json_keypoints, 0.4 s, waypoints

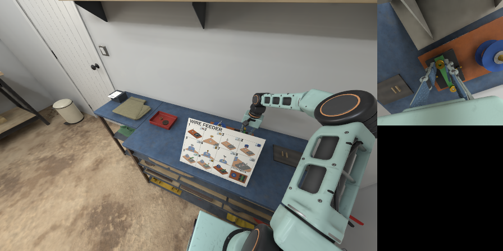R 613 27 910, -3 1 -100, 20 98 0, 26. Base. Camera -5 165 1543, 65 26 -71, 37 -93 0
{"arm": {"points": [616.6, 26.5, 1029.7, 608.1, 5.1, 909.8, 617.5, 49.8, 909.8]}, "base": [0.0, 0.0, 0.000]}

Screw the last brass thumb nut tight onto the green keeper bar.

{"arm": {"points": [616.4, 26.0, 1025.4, 610.5, 16.5, 905.5, 614.9, 37.3, 905.5]}, "base": [0.0, 0.2, 0.000]}
